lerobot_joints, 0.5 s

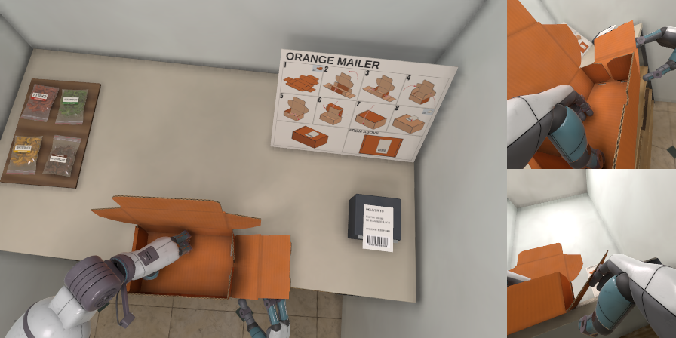R joints 24 23 -17 94 40 18 28, 759 -182 888, 78 61 -16, 52 -48 70, 68, tips 21 13 153, 30 101 155, 6 102 154. L joints 65 22 -38 85 47 -72 -8, 826 47 903, 2 0 -100, -73 69 -1, 77, tips 20 -9 153, 30 -106 155, 6 -106 155. Torso joints 497. Base. Camera 782 -181 1895, 31 4 -95, 12 -99 0
{"right_j1.pos": 23.5, "right_j2.pos": 23.2, "right_j3.pos": -17.1, "right_j4.pos": 93.8, "right_j5.pos": 40.2, "right_j6.pos": 18.4, "right_j7.pos": 28.3, "right_grip.pos": 57, "right_thumb_x.pos": 21.2, "right_thumb_y.pos": 13.4, "right_thumb_z.pos": 153.4, "right_index_x.pos": 29.7, "right_index_y.pos": 101.4, "right_index_z.pos": 154.5, "right_middle_x.pos": 5.8, "right_middle_y.pos": 102.5, "right_middle_z.pos": 154.3, "left_j1.pos": 65.3, "left_j2.pos": 21.5, "left_j3.pos": -38.4, "left_j4.pos": 85.1, "left_j5.pos": 47.1, "left_j6.pos": -71.8, "left_j7.pos": -8.3, "left_grip.pos": 65, "left_thumb_x.pos": 20.5, "left_thumb_y.pos": -8.8, "left_thumb_z.pos": 152.5, "left_index_x.pos": 29.6, "left_index_y.pos": -106.4, "left_index_z.pos": 154.8, "left_middle_x.pos": 5.8, "left_middle_y.pos": -106.4, "left_middle_z.pos": 154.6, "t1.pos": 497.2, "forward.pos": 0.0, "left.pos": 0.0, "turn_left.pos": 0.0}

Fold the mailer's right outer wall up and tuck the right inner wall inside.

{"right_j1.pos": 24.6, "right_j2.pos": 21.6, "right_j3.pos": -9.8, "right_j4.pos": 105.6, "right_j5.pos": 33.5, "right_j6.pos": -14.0, "right_j7.pos": 17.0, "right_grip.pos": 58, "right_thumb_x.pos": 21.2, "right_thumb_y.pos": 13.4, "right_thumb_z.pos": 153.4, "right_index_x.pos": 30.0, "right_index_y.pos": 102.7, "right_index_z.pos": 154.5, "right_middle_x.pos": 5.8, "right_middle_y.pos": 102.3, "right_middle_z.pos": 154.6, "left_j1.pos": 64.4, "left_j2.pos": 21.7, "left_j3.pos": -38.3, "left_j4.pos": 85.0, "left_j5.pos": 47.1, "left_j6.pos": -70.1, "left_j7.pos": -9.1, "left_grip.pos": 64, "left_thumb_x.pos": 21.2, "left_thumb_y.pos": -11.0, "left_thumb_z.pos": 153.4, "left_index_x.pos": 29.6, "left_index_y.pos": -106.4, "left_index_z.pos": 154.8, "left_middle_x.pos": 5.8, "left_middle_y.pos": -106.5, "left_middle_z.pos": 154.7, "t1.pos": 496.6, "forward.pos": -0.2, "left.pos": 0.0, "turn_left.pos": 0.0}
